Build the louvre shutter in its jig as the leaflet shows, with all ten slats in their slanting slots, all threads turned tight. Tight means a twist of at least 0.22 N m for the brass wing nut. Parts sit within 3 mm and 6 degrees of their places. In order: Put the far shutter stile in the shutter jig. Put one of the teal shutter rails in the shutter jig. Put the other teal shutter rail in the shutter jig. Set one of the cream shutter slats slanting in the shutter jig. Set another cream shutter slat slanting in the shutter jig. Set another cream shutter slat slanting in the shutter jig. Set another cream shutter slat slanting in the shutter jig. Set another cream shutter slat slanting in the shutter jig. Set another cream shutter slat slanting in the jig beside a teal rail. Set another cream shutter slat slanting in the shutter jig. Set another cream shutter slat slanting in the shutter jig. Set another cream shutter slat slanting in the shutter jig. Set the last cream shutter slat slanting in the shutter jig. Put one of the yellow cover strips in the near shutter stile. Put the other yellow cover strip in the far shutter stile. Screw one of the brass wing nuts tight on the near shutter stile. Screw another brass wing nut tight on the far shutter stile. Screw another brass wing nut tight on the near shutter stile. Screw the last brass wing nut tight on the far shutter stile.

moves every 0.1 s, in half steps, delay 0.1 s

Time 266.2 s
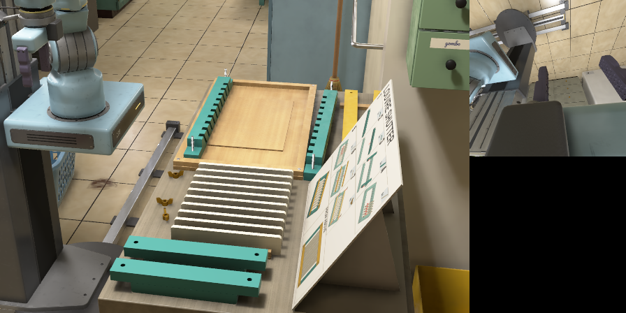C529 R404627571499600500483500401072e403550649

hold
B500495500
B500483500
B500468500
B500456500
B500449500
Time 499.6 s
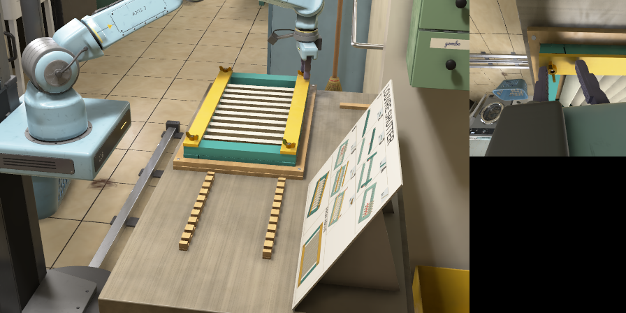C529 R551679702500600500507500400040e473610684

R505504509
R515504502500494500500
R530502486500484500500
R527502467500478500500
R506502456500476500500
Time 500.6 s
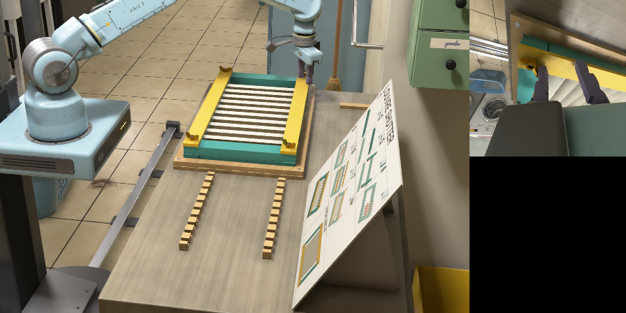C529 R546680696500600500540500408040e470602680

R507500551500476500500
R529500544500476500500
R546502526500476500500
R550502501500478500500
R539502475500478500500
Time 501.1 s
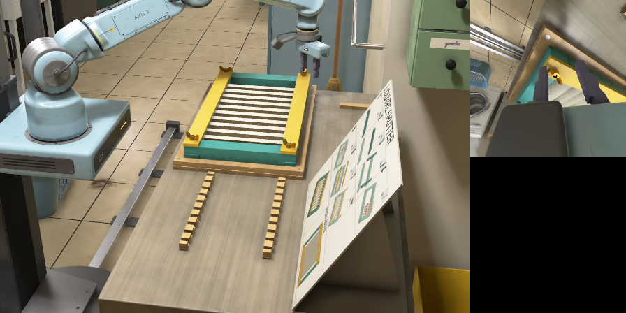C529 R554680704499600499559500419040e477616681

R517500457501476499500
R492500450501476499500
R468500462500476500500
R454498483500476500500
R454498510500476500500
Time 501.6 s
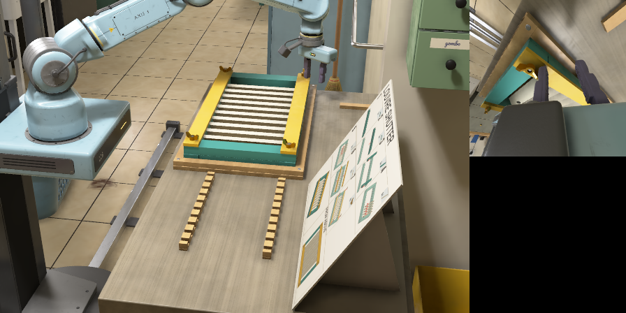C529 R551680694500600500576500435040e474605676

R467498536500476500500
R491500549500478500500
R515502552500478500500
R534502540500476500500
R547502519500476500500
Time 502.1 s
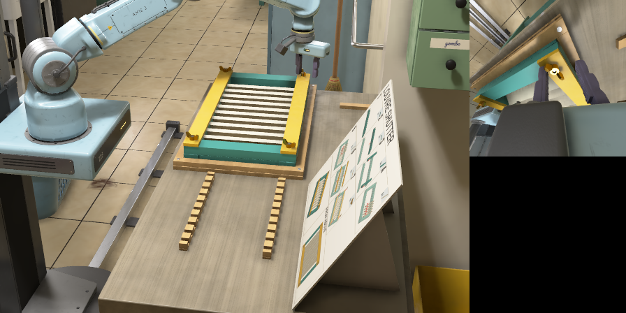C529 R550680705500600500588500453040e475610680

R544502486500476500500
R527500461500476500500
R506500451501476499500
R482500451501478499500
R463498469500478500500
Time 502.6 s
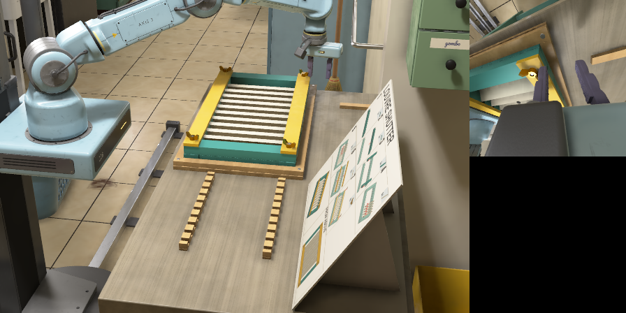C529 R555680696500600500597500475040e478612674

R452498498500476500500
R459500527500476500500
R477500546500476500500e486494526
R501500554499476501500
R522500550500476500500
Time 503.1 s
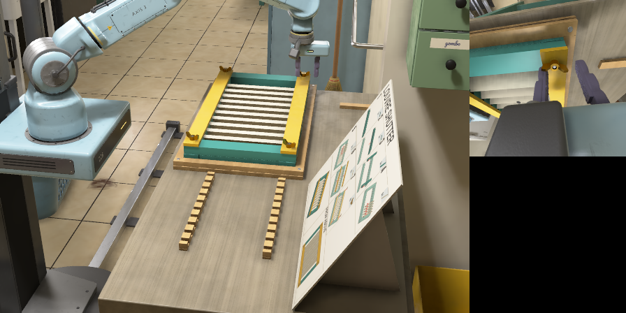C529 R548680702500600499600500497040e474605677

R539500527501476501500
R545502496501478501500
R539502472501478499500
R519502453501476499500
R495500450500476500500
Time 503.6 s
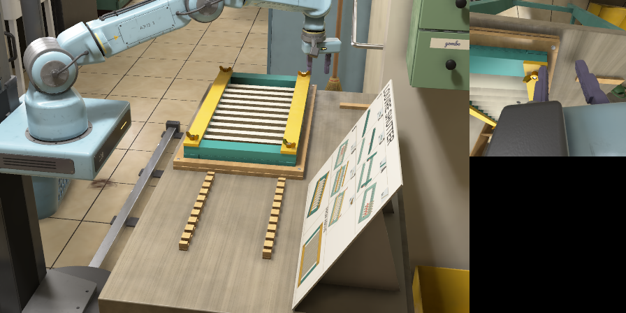C529 R556680701500600500598500520040e480617675

R475500458499476499500
R457500486500476500500
R451498512500476500500
R465498535500476500500
R484498550500478500500
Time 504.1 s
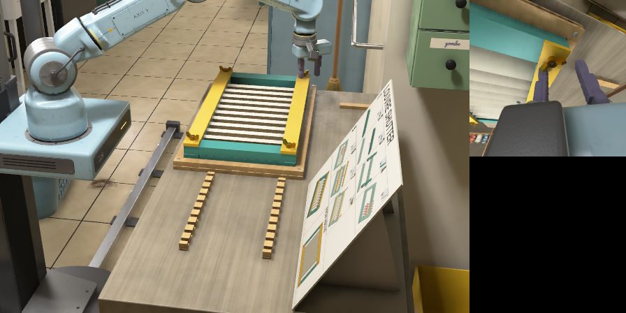C529 R548680699500600500591500542040e474603672

R498500545501482501500
hold
R501500504
R500500503
hold
R499500496500500500483
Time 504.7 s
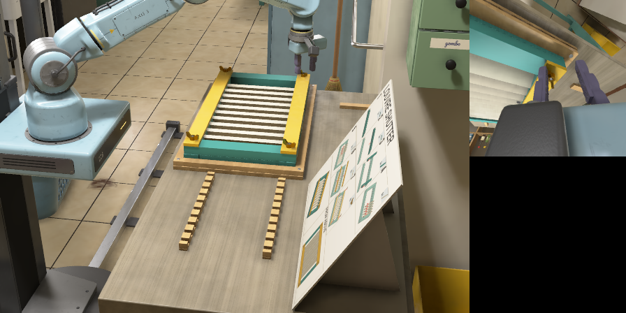C529 R547680704500600500587500549040e475606675

R498500483
R502500476500500500480
R509500478
R510502485500500500483
hold
